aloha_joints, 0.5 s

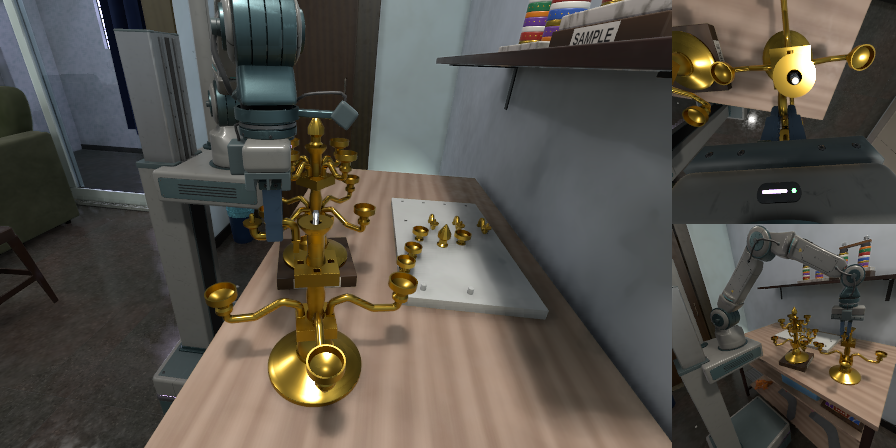R joints 61 37 -3 83 3 60 -79, 322 -521 240, 0 0 -100, 24 -97 0, 11. Torso joints 576. Base. Camera 439 -885 439, -9 89 -45, 99 12 3
[1.069, 0.653, -0.059, 1.440, 0.047, 1.050, -1.380, 0.10, 0.576, 0.000, 0.000, 0.000]

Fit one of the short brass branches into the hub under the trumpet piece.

[1.067, 0.681, -0.058, 1.389, 0.047, 1.073, -1.377, 0.00, 0.576, 0.000, 0.000, 0.000]
